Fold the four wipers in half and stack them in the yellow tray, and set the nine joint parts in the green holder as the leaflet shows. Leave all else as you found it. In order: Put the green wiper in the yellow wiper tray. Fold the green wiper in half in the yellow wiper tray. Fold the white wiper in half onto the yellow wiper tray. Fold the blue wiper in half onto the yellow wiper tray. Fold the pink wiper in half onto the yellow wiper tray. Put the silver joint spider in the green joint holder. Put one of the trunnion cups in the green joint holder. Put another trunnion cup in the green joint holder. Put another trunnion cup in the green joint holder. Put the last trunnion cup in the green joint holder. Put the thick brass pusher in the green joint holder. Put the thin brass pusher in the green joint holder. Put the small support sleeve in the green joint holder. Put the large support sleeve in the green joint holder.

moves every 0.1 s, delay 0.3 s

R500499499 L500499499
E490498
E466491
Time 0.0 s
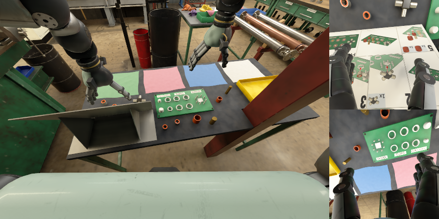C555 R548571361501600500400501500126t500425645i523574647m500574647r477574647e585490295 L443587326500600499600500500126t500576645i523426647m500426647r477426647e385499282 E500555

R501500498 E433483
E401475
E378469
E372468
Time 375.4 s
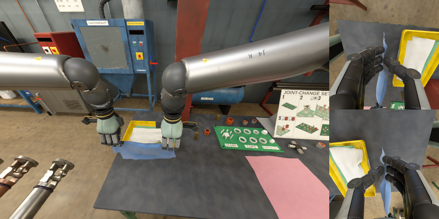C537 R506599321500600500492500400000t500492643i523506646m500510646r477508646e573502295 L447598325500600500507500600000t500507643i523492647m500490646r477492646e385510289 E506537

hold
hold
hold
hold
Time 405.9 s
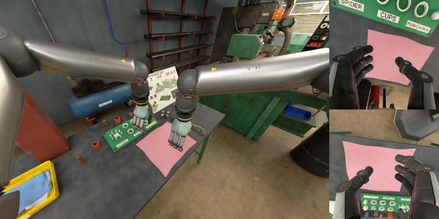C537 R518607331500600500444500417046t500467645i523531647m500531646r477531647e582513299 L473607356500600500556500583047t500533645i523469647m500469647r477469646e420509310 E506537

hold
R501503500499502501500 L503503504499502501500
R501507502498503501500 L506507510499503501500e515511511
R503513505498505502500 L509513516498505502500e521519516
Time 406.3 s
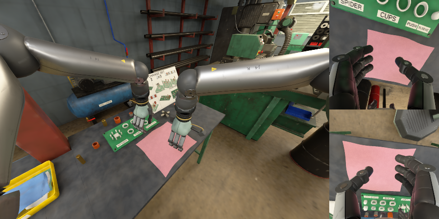C537 R518607331500600500444500417046t500467645i523531647m500531646r477531647e582513299 L473607356500600500556500583047t500533645i523469647m500469647r477469646e420509310 E506537

R503517505497507503500 L510517520497507503500
R503520505496508503500 L511520520496508503500
R503521504497507503500 L512520518497507503500
R502522503497506503500 L510522515498506502500
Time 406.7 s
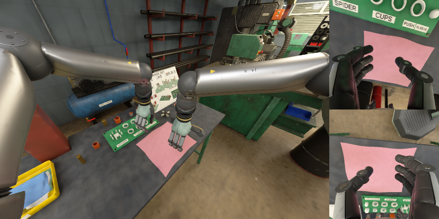C537 R518611332499600498440498420046t500467645i523531647m500531646r477531647e582516301 L475610361498600498559503580047t500533645i523469647m500469647r477469646e425513314 E506537

R501522503497505503500 L509523513498505502500e529528512
R501522503498504503500 L506523510498504502500e527529511
R501521502499503502500 L506522508498503502500
R501517501499502501500 L505516505499502502500
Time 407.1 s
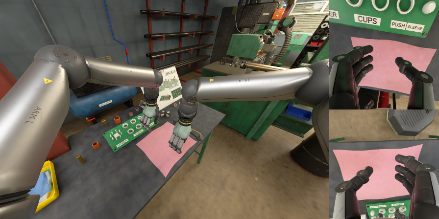C537 R519620334493600493432490427046t500467645i523531647m500531646r477531647e584524303 L480619369493600493567510573047t500533645i523469647m500469647r477469646e440520319 E506537

R500512500499501501500 L503511502
L501506501500501500500
R499501499
hold
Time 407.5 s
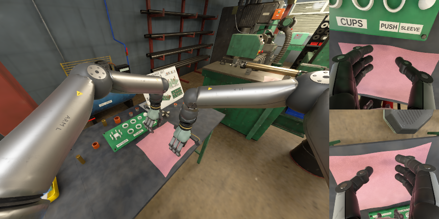C537 R520629336490599490429486431046t500467645i523531647m500531646r477531647e586530305 L482628373490599489570515569047t500533645i523469647m500469647r477469646e450530321 E506537

hold
hold
hold
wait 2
R499499499
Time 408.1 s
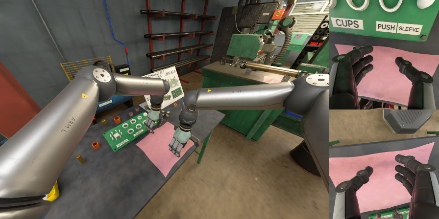C537 R519631336489599490429485431046t500467645i523531647m500531646r477531647e586532306 L483630374490599489571515569047t500533645i523469647m500469647r477469646e451532322 E506537

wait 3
R501505498 L499505497
R501511497 L499511495
R501512497 L499512495
R501508498 L499509496
R501505498 L499505497
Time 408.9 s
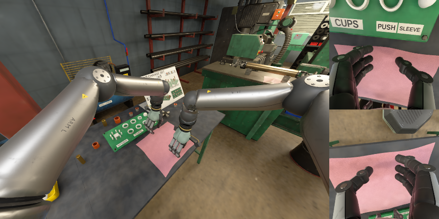C537 R520633335489599490429485431046t500467645i523531647m500531646r477531647e586533306 L482632374489599490571515569047t500533645i523469647m500469647r477469646e451533322 E506537

R500503498 L499503498
R499502498 L498502497
R497501496 L496502495
R495501494 L494502494
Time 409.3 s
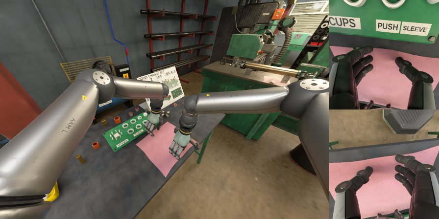C537 R520636335489599490429485431046t500467645i523531647m500531646r477531647e586535307 L482635373490599490571514569046t500533645i523469647m500469647r477469646e450534323 E506537

R493501492 L492502492
R492501491t500503500e495501502 L491502490t500497500
R491501490t500504500e494501502 L490502489t500496500
R491501490e495502502 L490502490
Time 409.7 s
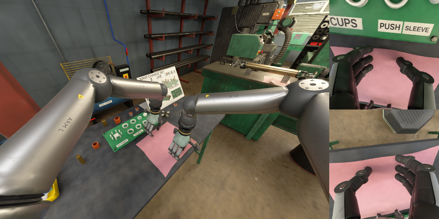C537 R519636334490599490429486431049t500465645i523531647m500531646r477531647e585535307 L481635372490599490571514569049t500535645i523469647m500469647r477469646e447533323 E506537

R491501490t500505500e496503502 L490502490t500495500
R492501491t500505499e495503502 L490502490t500494500
R492501491t500505499e495503502 L491502491
R492501492t500505499 L491502492t500494499
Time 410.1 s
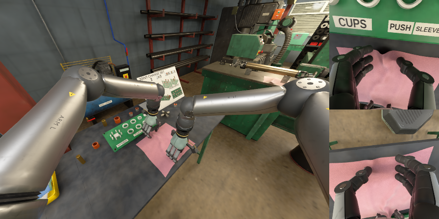C537 R516636331490599490429486431048t500465645i523531647m500531646r477531647e584535307 L478635369490599491571513569049t500535645i523469647m500469647r477469646e442532323 E506537

R493501493t500505500 L492502492t500494499
Rt500502500
L497501497
hold
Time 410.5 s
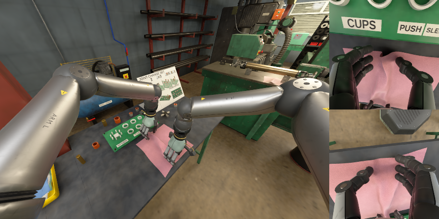C537 R513637328490599490429486431045t500468644i523531647m500531646r477531647e583535308 L475635366490599490571514569047t500533645i523469647m500469647r477469646e438531322 E506537

hold
R498501498502500498500 L498502497501500499500t500498500
R498502497505500495500t500501500 L498502497503500498500t500499500e487506501
R498502497506500494500 L497502497503499497500e484508501
R498502498505500495500 L497502498503499497500t500500501
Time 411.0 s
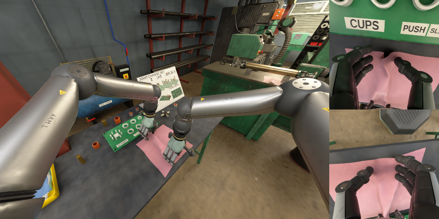C537 R512637328490599491429486431045t500468645i523531647m500531646r477531647e581535308 L475635366490599490571514569044t500530644i523469647m500469647r477469646e436530322 E506537

R499501499503500497500 L498502498502500498500
L499501499t500500501
Rt500500501
Lt500501500
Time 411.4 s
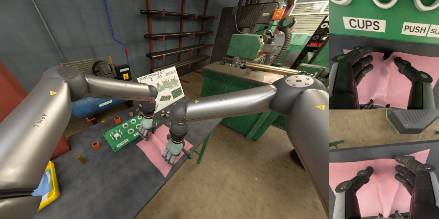C537 R512638327498600498428497431045t500468645i523531647m500531646r477531647e578533309 L475636365495600495571507570044t500531645i523469647m500469647r477469646e430532322 E506537

hold
R500500499t500499500 Lt500502500
Rt500498500
Rt500504500i500496500m500497500r500496500 Lt500496500i500503500m500504500r500503500
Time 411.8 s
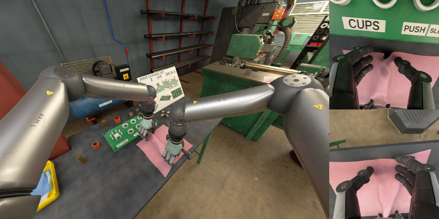C537 R512638328499600499428498430045t500469645i523531647m500531646r477531647e577533309 L474636365496600496572506569045t500531645i523469647m500469647r477469646e429532322 E506537

Rt500508500i500493500m500493500r500493500 Lt500492500i500507500m500507500r500507500
R501500500t500511500i500490500m500490500r500490500 L501501500t500489500i500510500m500510500r500510500
R502500500t500513500i500488500m500489500r500488500 L501501500t500488500i500512500m500511500r500511500
R502501500t500509499i500492500r500493500 L500501500t500498499i500505500m500505500r500505500
R502501500t500507498i500497499m500497500r500497499 L500501500t500494498m500502499
R501501500t500512496i500495498m500495499r500495498 L501501500t500497500i500501500m500501500r500501500
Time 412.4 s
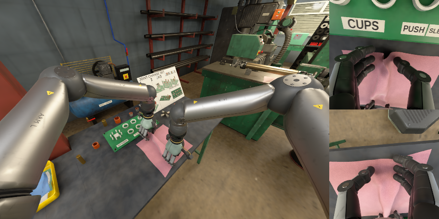C537 R512638328499600499428498430036t500472646i523525647m500525646r477525647e577533309 L475636366496600496572506569036t500528645i523475647m500475647r477475646e429532322 E506537

R502500501t500515495i500493498m500494498r500493498 L502501501t500495500i500505500m500505500r500504500
R502500501 L502501501m500504500r500505500
R502499502t500508497m500496499r500495499 L502501501t500496500m500504500
R502499502t500505498i500497499m500496499r500496499 L502501501m500501500r500501500
